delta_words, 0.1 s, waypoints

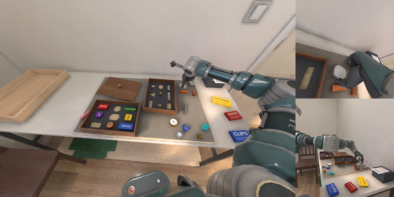R 255 458 540, 0 100 0, 47 0 88, 35, tips 15 13 124, 15 81 125, 6 44 74, -10 40 66, -22 39 59. Base. Head -14 49. Camera 510, 0 76 66, 100 0 0

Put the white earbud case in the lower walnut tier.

R right 1 down 19 tipaway 0 close 4t500501500i500498500m500500500r500500499l501500499 B500500500 E501500
